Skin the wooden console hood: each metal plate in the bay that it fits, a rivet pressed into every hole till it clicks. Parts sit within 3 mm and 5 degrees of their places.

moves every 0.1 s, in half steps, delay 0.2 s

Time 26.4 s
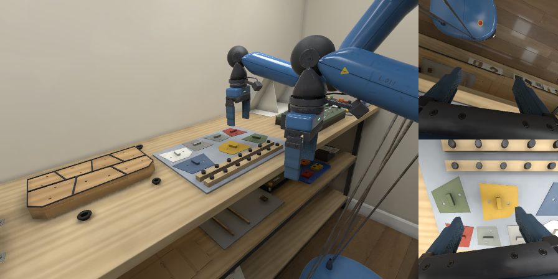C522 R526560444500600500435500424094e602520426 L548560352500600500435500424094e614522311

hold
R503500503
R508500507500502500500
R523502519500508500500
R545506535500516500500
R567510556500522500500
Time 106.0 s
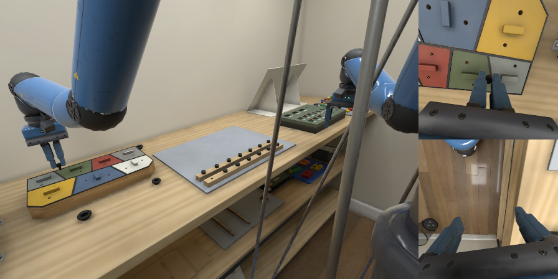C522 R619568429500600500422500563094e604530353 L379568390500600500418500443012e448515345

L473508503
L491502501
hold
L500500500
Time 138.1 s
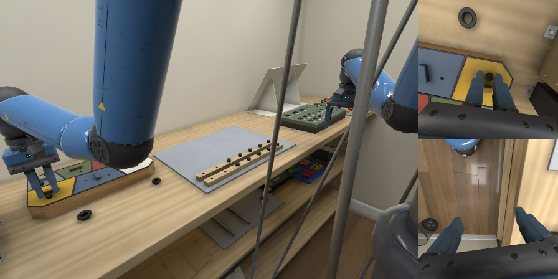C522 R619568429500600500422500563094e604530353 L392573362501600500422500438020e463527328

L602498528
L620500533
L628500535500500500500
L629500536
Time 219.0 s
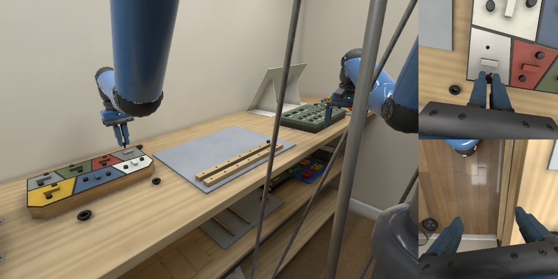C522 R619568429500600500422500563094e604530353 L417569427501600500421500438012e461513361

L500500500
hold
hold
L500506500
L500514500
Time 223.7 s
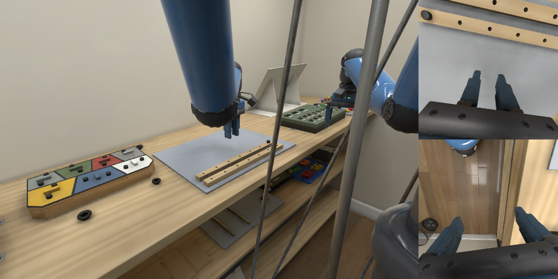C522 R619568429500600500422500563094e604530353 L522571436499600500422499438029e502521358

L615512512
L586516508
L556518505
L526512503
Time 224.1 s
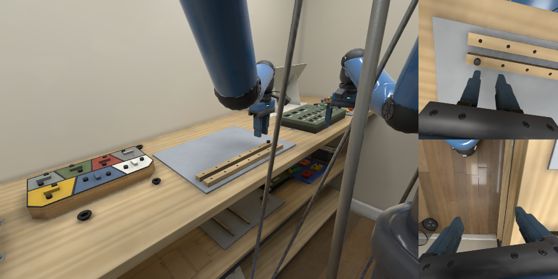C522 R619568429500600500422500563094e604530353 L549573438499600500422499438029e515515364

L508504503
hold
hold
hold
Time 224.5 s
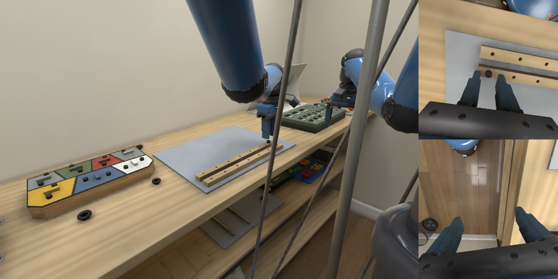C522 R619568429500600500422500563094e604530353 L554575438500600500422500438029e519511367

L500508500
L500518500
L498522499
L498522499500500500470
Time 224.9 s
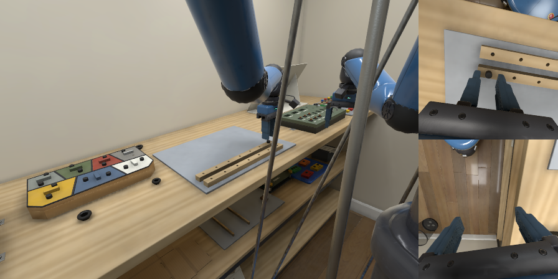C522 R619568429500600500422500563094e604530353 L554576438500600500422500438029e519511367

L500514500
L500506500
hold
hold
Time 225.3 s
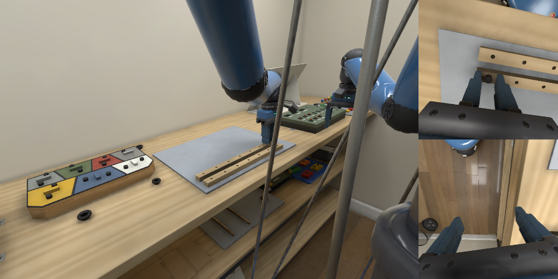C522 R619568429500600500422500563094e604530353 L554580438500600500422500438019e519511367

hold
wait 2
L500494500
L500484500
L496466499
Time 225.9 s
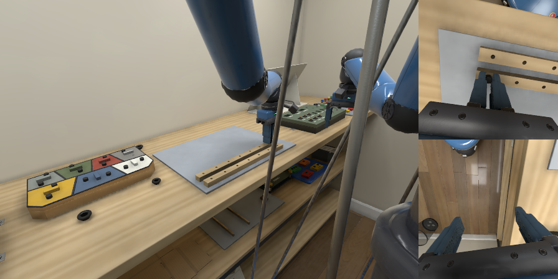C522 R619568429500600500422500563094e604530353 L554580438500600500422500438012e519511367

L488452498
L466450494
L440456489
L410474485
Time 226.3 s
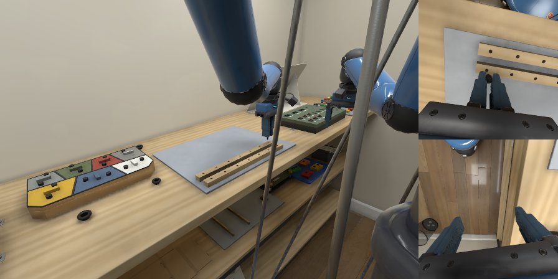C522 R619568429500600500422500563094e604530353 L552572438500600500422500438012e518512366

L385490482
L371498479
L368500478
L368502478
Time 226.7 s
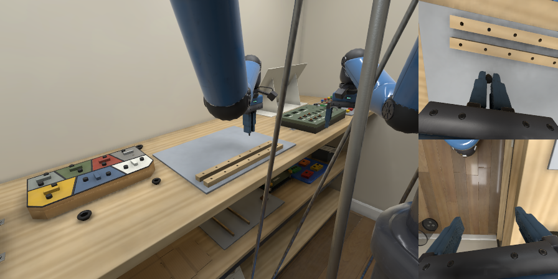C522 R619568429500600500422500563094e604530353 L531567435500600500422500438012e509519360

L367502480
L367500480
L368500478
L367500480
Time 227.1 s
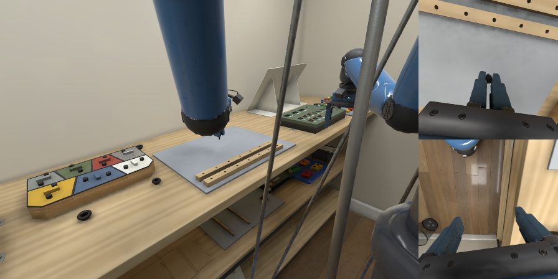C522 R619568429500600500422500563094e604530353 L502567430500600500422500438012e497524353

L365502479
L367500480
L367500480
L367500480
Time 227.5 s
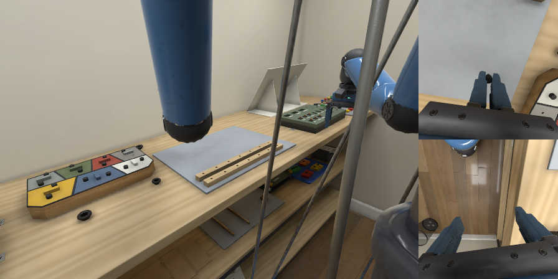C522 R619568429500600500422500563094e604530353 L473567426500600500422500438012e488526349

L368500478
L375500481
L387502483
L414506486
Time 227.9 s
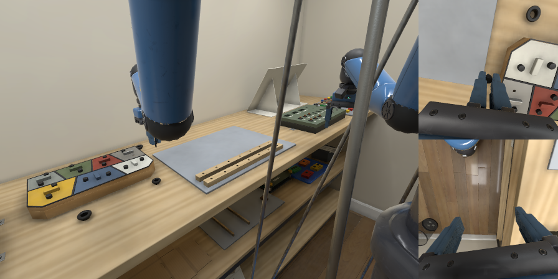C522 R619568429500600500422500563094e604530353 L441567421500600500422500438012e475523350

L441510492
L470508495
L490504498
hold
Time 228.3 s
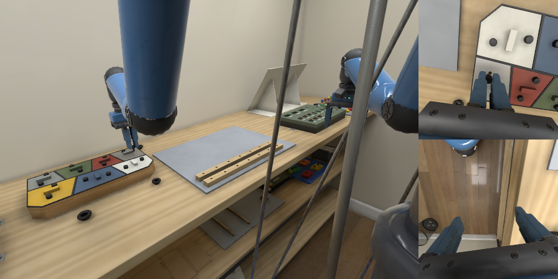C522 R619568429500600500422500563094e604530353 L428569419500600500422500438012e470521352

hold
L500506500
L500514500
L500520500
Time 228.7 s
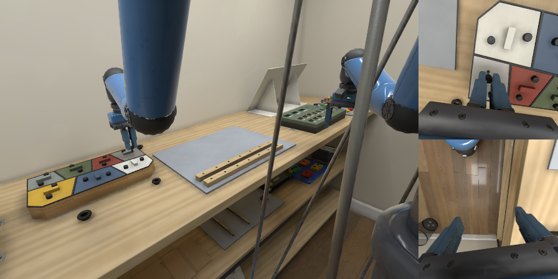C522 R619568429500600500422500563094e604530353 L427570419500600500422500438012e469521352

L500522500
L500524500
L501524498
L500524500
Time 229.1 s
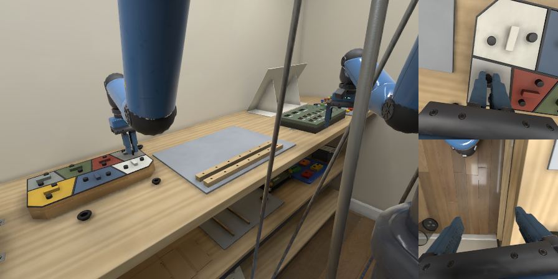C522 R619568429500600500422500563094e604530353 L427574419500600500422500438012e469521352

L500524500
L501526498
L501524498
L501512498
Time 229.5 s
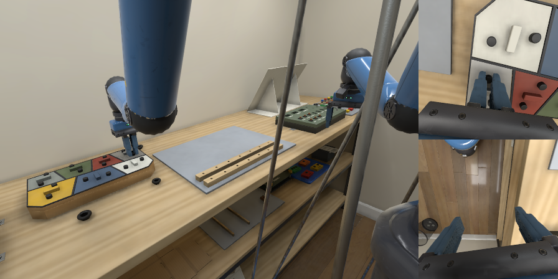C522 R620568428499600500422499563094e604530353 L427576419499600501422500438012e469521352

L503500499
L503498499
hold
hold
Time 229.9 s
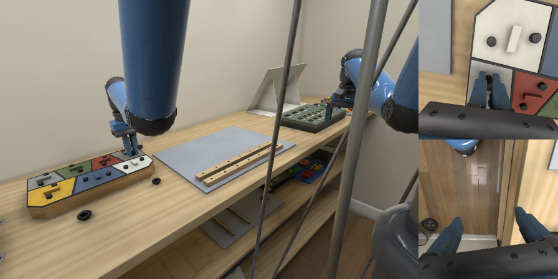C522 R619568429500600500422500563094e604530353 L427576419500600500422500438012e470522351

hold
L500498500501500498510
L500498500501500498509
hold
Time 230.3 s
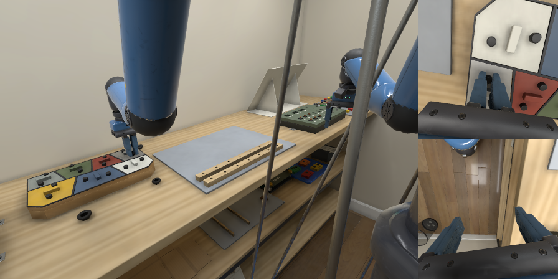C522 R619568429500600500422500563094e604530353 L427576419499600500422500438012e470522351

hold
hold
hold
L500498500
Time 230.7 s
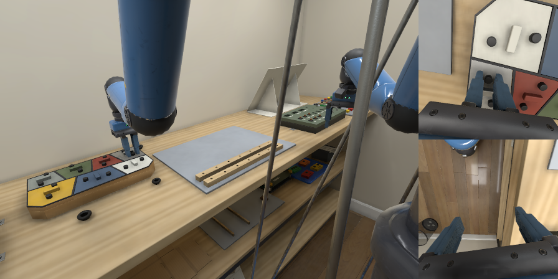C522 R619568429500600500422500563094e604530353 L427576419500600501422500438021e470522351

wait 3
L501496498
L503488499500500500540
L505470491498500499540
L511450481500500500540
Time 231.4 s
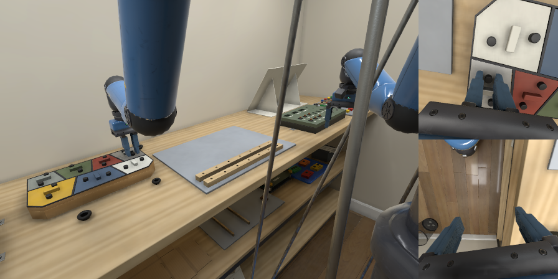C522 R619568429500600500422500563094e604530353 L427575419500600501422500438021e470522351

L525436460502500501540
L539430438503500503529
L549440422510500508500
L554454415517500511500
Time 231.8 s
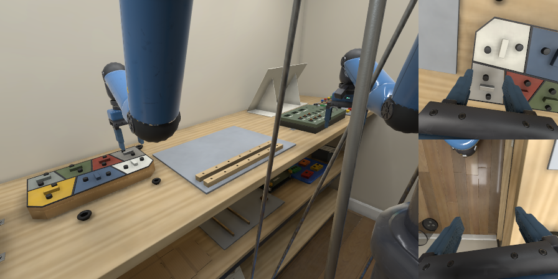C522 R619568429500600500422500563094e604530353 L431564413500600501422500438062e472524348

L548474426517500511500
L535490445512500509500
L520498469507500505500
L509502488
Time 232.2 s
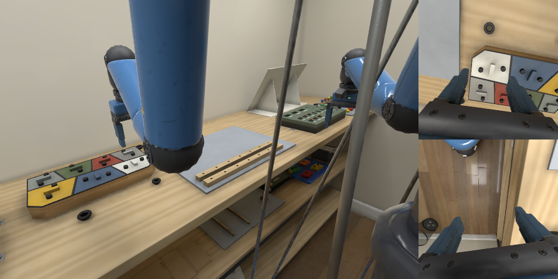C522 R619568428500600500422500563094e604530353 L441555397492599513422502438070e483531330

L501502496500500500500
L500500500
hold
hold
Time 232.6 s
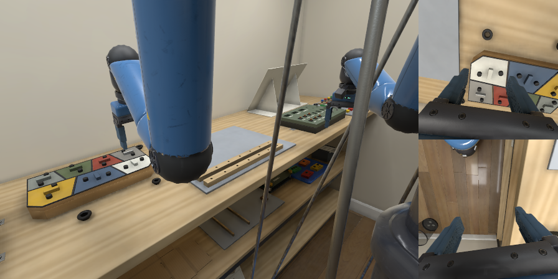C522 R619568429500600500422500563094e604530353 L443555394490598515422502438070e487532324

hold
hold
hold
hold
hold
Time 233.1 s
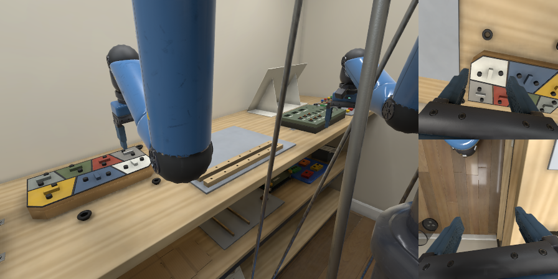C522 R619568428500600500422500563094e604530353 L443555394490598515422502438070e487532324

hold
hold
hold
hold
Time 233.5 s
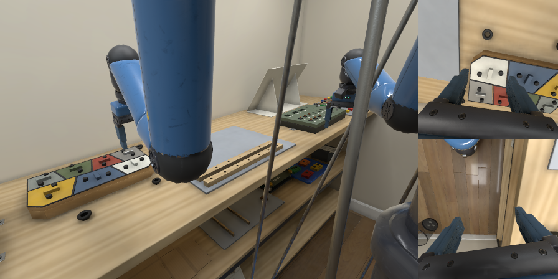C522 R619568429500600500422500563094e604530353 L443555394490598515422502438070e487532324

hold
hold
hold
hold
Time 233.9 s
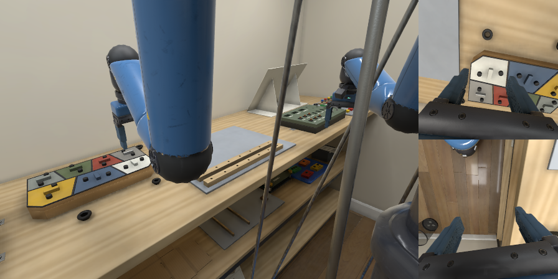C522 R619568429500600500422500563094e604530353 L443555394490598515422502438070e487532324

done
